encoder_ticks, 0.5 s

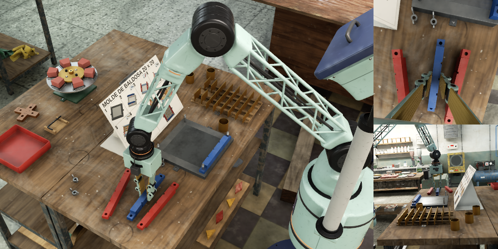R joints -29 43 112 0 25 115, 657 343 31, 0 0 -100, -100 -6 0, 25. Torso joints 166. Base. Camera -54 1171 1403, 39 -62 -68, -85 -53 0
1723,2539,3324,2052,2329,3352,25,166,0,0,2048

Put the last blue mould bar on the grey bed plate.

1731,2503,3323,2052,2364,3343,10,166,0,0,2048
